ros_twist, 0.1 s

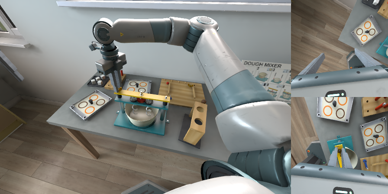R 583 -58 212, 0 0 -100, 56 -83 0, 16. L 678 388 312, 0 0 -100, 0 -100 0, 128. Base. Head -22 44. Camera 132 -29 567, 66 -27 -70, -37 -93 0

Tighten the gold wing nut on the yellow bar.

right_twist: {linear: {x: 0.000, y: 0.000, z: 0.000}, angular: {x: 0.00, y: 0.00, z: -2.06}}
right_gripper: {position: 0.007}
left_twist: {linear: {x: 0.000, y: 0.000, z: 0.000}, angular: {x: 0.00, y: 0.00, z: 0.00}}
left_gripper: {position: 0.128}
cmd_vel: {linear: {x: 0.000, y: 0.000}, angular: {z: 0.00}}
head: {pan: 0.00, tilt: 0.00}
